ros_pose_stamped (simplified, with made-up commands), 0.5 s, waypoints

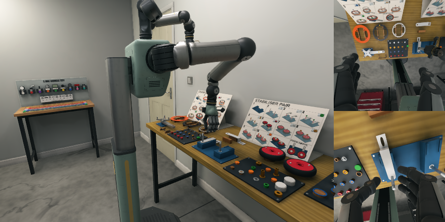R 400 -84 113, -12 -4 -99, -2 -100 4, 37, tips 0 -28 144, 23 26 147, 0 27 147, -23 26 147. L 430 225 529, 0 0 -100, 0 -100 0, 126, tips 0 76 145, 23 -74 147, 0 -74 147, -23 -74 147. Base. Camera -208 -980 495, 34 91 -24, 93 -36 -3
right_pose: {position: {x: 0.4005, y: -0.0844, z: 0.1133}, orientation: {x: 0.998, y: -0.012, z: -0.058, w: 0.021}}
right_gripper: {position: 0.0373}
right_thumb: {thumb_x: 0.0000, thumb_y: -0.0284, thumb_z: 0.1444}
right_index: {index_x: 0.0230, index_y: 0.0264, index_z: 0.1466}
right_middle: {middle_x: 0.0000, middle_y: 0.0266, middle_z: 0.1467}
right_ring: {ring_x: -0.0230, ring_y: 0.0262, ring_z: 0.1466}
left_pose: {position: {x: 0.4304, y: 0.2254, z: 0.5286}, orientation: {x: 1.000, y: 0.001, z: -0.001, w: 0.001}}
left_gripper: {position: 0.1261}
left_thumb: {thumb_x: 0.0000, thumb_y: 0.0757, thumb_z: 0.1449}
left_index: {index_x: 0.0230, index_y: -0.0741, index_z: 0.1465}
left_middle: {middle_x: 0.0000, middle_y: -0.0741, middle_z: 0.1465}
left_ring: {ring_x: -0.0230, ring_y: -0.0741, ring_z: 0.1465}
base: {forward: 0.0000, left: 0.0000, turn_left: 0.000}

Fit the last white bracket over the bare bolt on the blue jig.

right_pose: {position: {x: 0.4865, y: -0.0668, z: 0.0930}, orientation: {x: 0.953, y: -0.300, z: -0.049, w: 0.006}}
right_thumb: {thumb_x: 0.0000, thumb_y: -0.0283, thumb_z: 0.1444}
right_index: {index_x: 0.0230, index_y: 0.0270, index_z: 0.1466}
right_middle: {middle_x: 0.0000, middle_y: 0.0262, middle_z: 0.1466}
right_ring: {ring_x: -0.0230, ring_y: 0.0260, ring_z: 0.1466}
left_pose: {position: {x: 0.4309, y: 0.2254, z: 0.5284}, orientation: {x: 1.000, y: 0.001, z: -0.001, w: 0.000}}
base: {forward: 0.0001, left: 0.0001, turn_left: 0.000}
